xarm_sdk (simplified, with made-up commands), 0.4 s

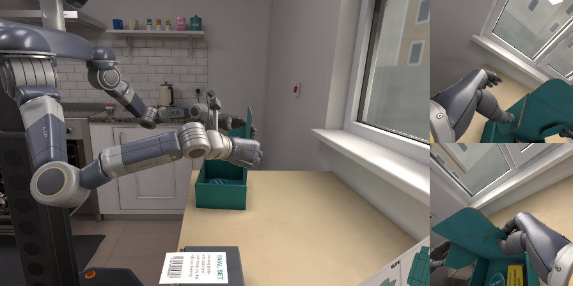R 647 -114 1011, 14 93 -35, 98 -18 -9, 1, tips 13 41 123, 17 55 125, 4 57 125, -13 59 122, -28 51 108. L 653 132 1010, 40 -84 -35, -90 -44 2, 84, tips 15 3 124, 21 -97 126, 4 -96 125, -13 -97 121, -28 -96 106. Base. Camera 569 -863 1231, -3 96 -26, 100 3 1
right.set_servo_cartesian([646.7, -114.0, 1011.4, -165.5, -68.9, 65.9])
right.set_gripper_position(5)
right.move_thumb(13.3, 40.8, 122.6)
right.move_index(16.9, 55.4, 124.5)
right.move_middle(3.9, 57.3, 124.7)
right.move_ring(-13.1, 59.4, 121.6)
right.move_little(-28.0, 50.6, 108.0)
left.set_servo_cartesian([652.7, 132.1, 1010.0, 177.2, -69.3, -61.4])
left.set_gripper_position(748)
left.move_thumb(14.9, 2.9, 124.3)
left.move_index(21.0, -96.7, 125.8)
left.move_middle(4.1, -96.5, 125.3)
left.move_ring(-12.8, -97.4, 121.2)
left.move_little(-27.6, -96.5, 106.4)
base.move(0.0, 0.0, 0.0)

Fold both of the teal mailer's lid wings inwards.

right.set_servo_cartesian([647.0, -113.5, 1010.5, -165.2, -68.8, 65.6])
right.set_gripper_position(0)
right.move_thumb(20.5, 68.9, 108.6)
right.move_index(20.0, 36.4, 115.5)
right.move_middle(5.1, 44.1, 117.1)
right.move_ring(-11.9, 50.6, 117.7)
right.move_little(-28.5, 54.4, 109.1)
left.set_servo_cartesian([652.4, 130.0, 1009.1, 176.8, -69.3, -61.0])
left.set_gripper_position(751)
left.move_thumb(15.0, 3.0, 124.3)
left.move_index(21.1, -97.3, 126.1)
left.move_middle(4.4, -96.0, 125.9)
left.move_ring(-12.8, -96.9, 121.7)
left.move_little(-28.2, -97.8, 106.0)
